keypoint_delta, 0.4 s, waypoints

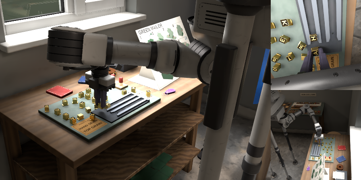R -119 554 1018, 0 100 0, 81 0 -59, 17. Base. Camera 618, 1 44 90, 100 -3 0

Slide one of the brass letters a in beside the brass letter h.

R500518502515500491485500509 B500500500
